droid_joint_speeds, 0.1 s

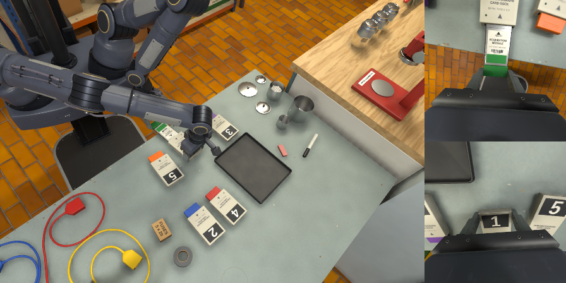R joints -36 98 25 28 139 -76 40, 487 243 18, -7 -1 -100, 25 -97 -1, 70. L joints 7 48 9 146 47 -42 146, 295 190 22, 26 7 -96, 25 -97 -1, 53. Torso joints 515. Camera 904 -78 944, -38 37 -85, 56 82 10

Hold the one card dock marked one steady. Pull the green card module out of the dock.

[0.00, 0.00, 0.00, 0.00, 0.00, 0.00, 0.00, 0.46, 0.00, 0.09, 0.05, 0.09, -0.08, -0.16, 0.15, 0.61, 0.000]
